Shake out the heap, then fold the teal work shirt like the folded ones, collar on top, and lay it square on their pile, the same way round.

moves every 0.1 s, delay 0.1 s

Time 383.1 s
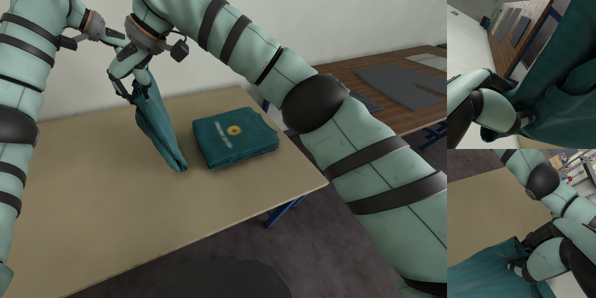C551 R455548323492599513407497464002t515533603i518547605m504547605e538535297 L437552369501598519407507465002t514467603i518453605m504453605e407544291 E500540

R496498495 L496497496 B503493500
R497498497 L497498497 B502495500
L497499497
R499498497 B501499500
L500498497
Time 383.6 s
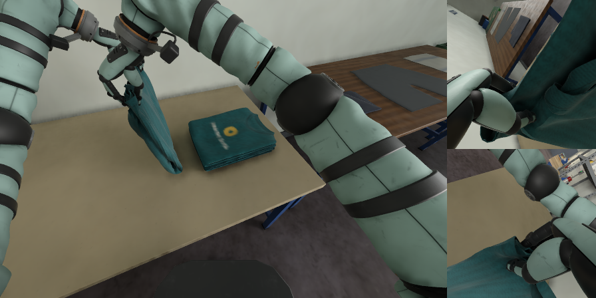C551 R452548322491599513407497464002t515533603i518547605m504547605e535535296 L434552368500598518406506465002t514467603i518453605m504453605e405544290 E500540

hold
hold
hold
hold
hold
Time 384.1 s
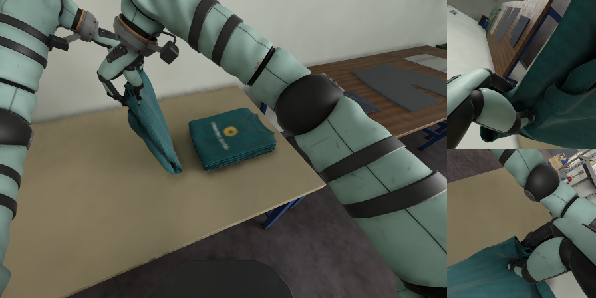C551 R452548321491599513407497464002t515533603i518547605m504547605e536535296 L434552368500598518406506465002t514467603i518453605m504453605e405544291 E500540

hold
hold
hold
hold
B501499500
B503490500
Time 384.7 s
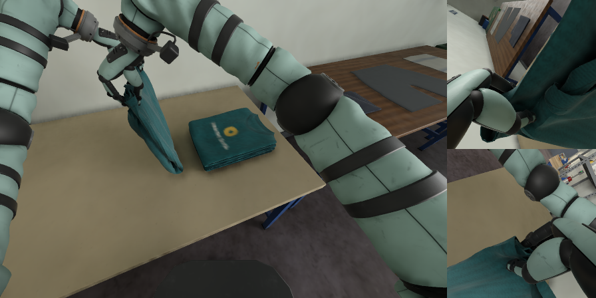C551 R452548322491599513407497464002t515533603i518547605m504547605e536535297 L434552368500598518406506465002t514467603i518453605m504453605e405544291 E500540

B508476500
B513463501
B517454500
B518451500
B517453500
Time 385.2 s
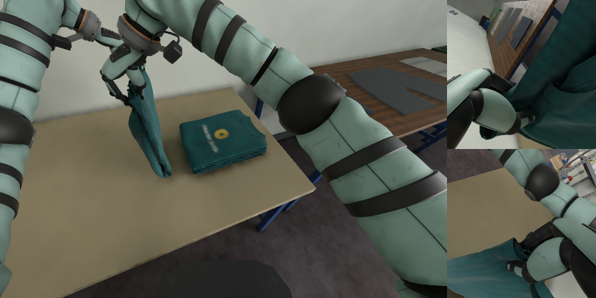C551 R453548322491599513407497464002t515533603i518547605m504547605e538535298 L435552368500598518406506465002t514467603i518453605m504453605e407544292 E500540

B514461500
B509474500
hold
hold
hold
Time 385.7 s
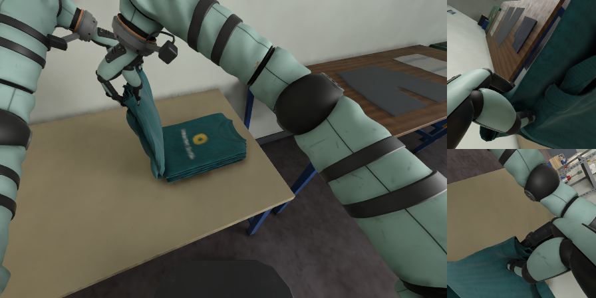C551 R451548321491599513407496464002t515533603i518547605m504547605e533534296 L433551367499598518406506465002t514467603i518453605m504453605e402544289 E500540

hold
hold
hold
hold
hold
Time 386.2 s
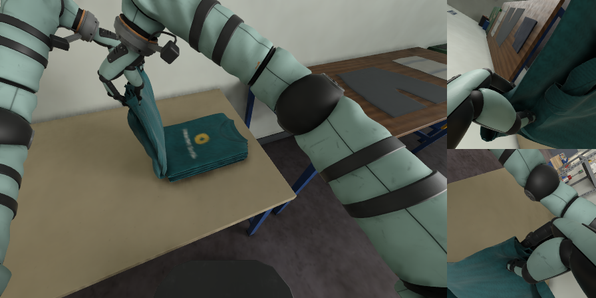C551 R452548322491599513407497464002t515533603i518547605m504547605e536535296 L434552368500598518406506465002t514467603i518453605m504453605e405544291 E500540

hold
L501498498
hold
hold
hold
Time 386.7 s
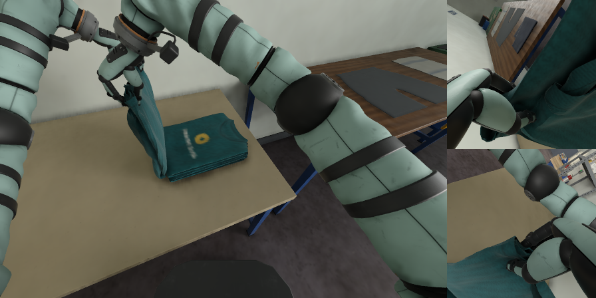C551 R452548322491599513407497464002t515533603i518547605m504547605e536535297 L434552368500598518406506465002t514467603i518453605m504453605e406544291 E500540

hold
hold
hold
hold
R503499499 L502499498
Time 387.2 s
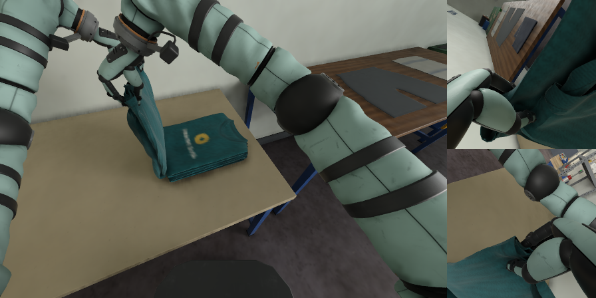C551 R452548322491599513407497464002t515533603i518547605m504547605e536535297 L434552368500598518406506465002t514467603i518453605m504453605e406544291 E500540

R504501499 L504500499
R506503500 L505502500500500501500
R509506502499500501500 L508505501499500502500
R511508502 L510508502
R513510503499500501500 L513509503499499502500
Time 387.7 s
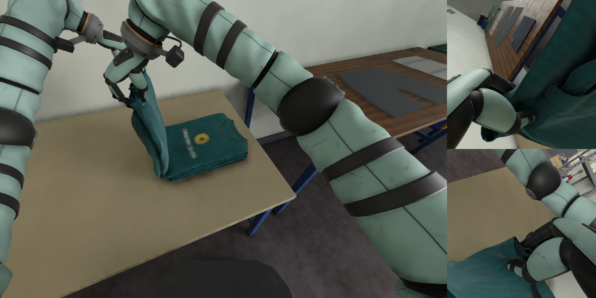C551 R454551322491599513407496464002t515533603i518547605m504547605e538537298 L436554369499598518406505465002t514467603i518453605m504453605e407545292 E500540

R514511503498500502500 L513510503499499502500
R514512503 L513510503499500502500
R513512504499499501500 L513511503498500502500
R513512504498499501500 L513510503498499502500
R514511503498500501500 L513510503499499502500
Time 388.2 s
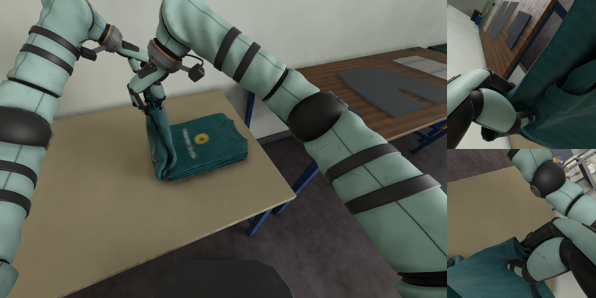C551 R460558325488599510407493463002t515533603i518547605m504547605e545544300 L442560371495599515406501465002t514467603i518453605m504453605e411547294 E500540

R514511503499500501500 L513510503499500503500
R514512503499500502500 L514511503499500503500
R514512504498500502500 L513510503499499502500
R514512504 L513510503499499502500
R513512503499499501500 L513510503499500502500
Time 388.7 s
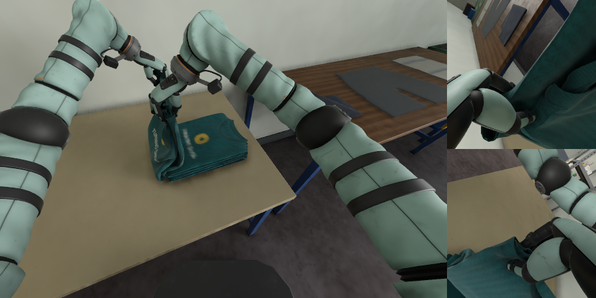C551 R467565328485599507408489464002t515533603i518547605m504547605e552552302 L448567374491599512407496464002t514467603i518453605m504453605e416549296 E500540

R513512503499500501500 L513511503499500502500
R514512504498500501500 L513511503499500502500
R514512504 L513511503499500503500
R513511504499500501500 L513510503499499503500
R513511503499500502500 L513510503499499502500
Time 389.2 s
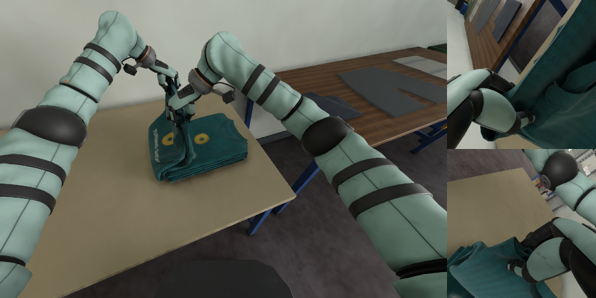C551 R473573330484599504408486463002t515533603i518547605m504547605e558558301 L455574376487599509407491464002t514467603i518453605m504453605e423550299 E500540

R513511503 L512509502499500502500
R511509503499500501500 L510508501499500502500
R508507502 L508506500
R506504500499500500500 L506504500500500501500
R504501499 L503501499
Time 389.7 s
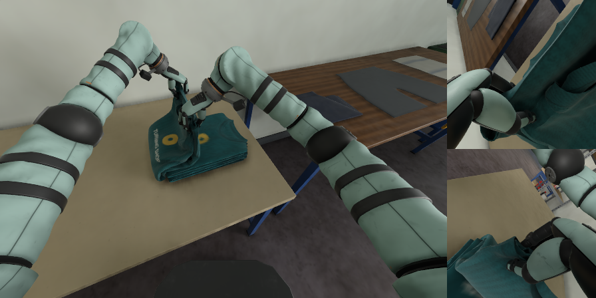C551 R479579333481598503408483464002t515533603i518547605m504547605e562563301 L460580379483598507408487463001t514467603i518453605m504453605e429550300 E500540

hold
hold
hold
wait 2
R501499499500500501500
hold
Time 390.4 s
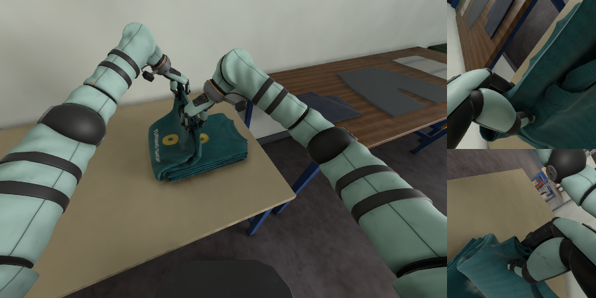C551 R480579333481598502408483464002t515533603i518547605m504547605e563564301 L461581379483598507408486463001t514467603i518453605m504453605e431550301 E500540

hold
hold
R500498498
hold
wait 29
L500498497 B500499500
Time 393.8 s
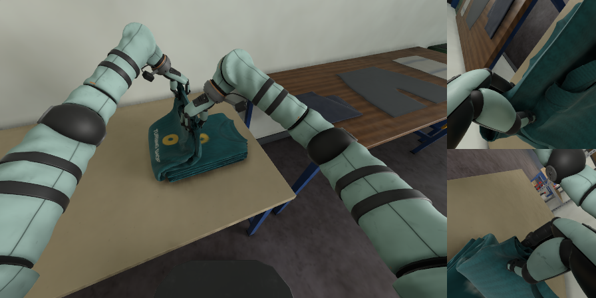C551 R480580333481598502408483464002t515533603i518547605m504547605e563564301 L461581379483598507408486463001t514467603i518453605m504453605e431550301 E500540

R499498498 L499498496 B501498500
R497498497 L497498496 B501497500
R496499497 L495499496 B502495500
R495499497 L494499495 B502494500
R494498497 L494498495 B503493500
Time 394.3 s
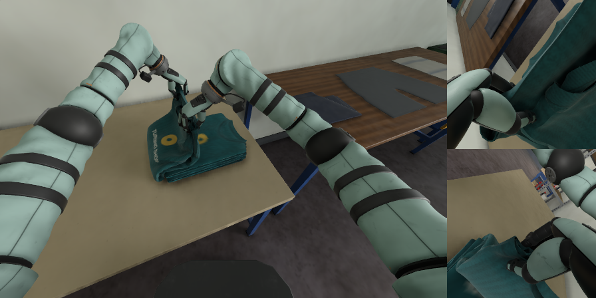C551 R478580332481598502408483464002t515533603i518547605m504547605e562564301 L459581378483598507408486463001t514467603i518453605m504453605e429551300 E500540

R492498495 L493498495 B503491500
R491499495 L491498494 B504490500
R491498494 L490498493 B504489500
R489498494 L489498494 B504488500
R488498494 L488498493 B505487500
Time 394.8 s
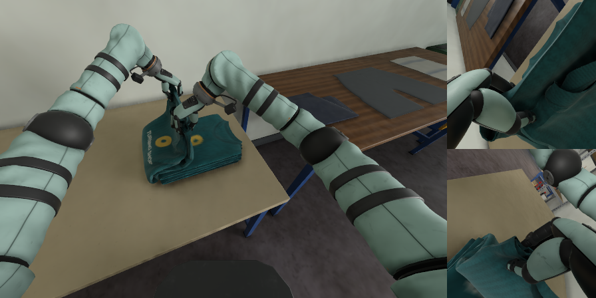C551 R473580330481598502408483464002t515533603i518547605m504547605e558564300 L454581376483598507408486463001t514467603i518453605m504453605e423552298 E500540

R487498494 L487498493 B505486500
R487499494 L487498494 B505486500
R487498493 L487498492499500500500 B505485500
R486498493 L485498492 B506485500
R486498493 L486498493 B506485500
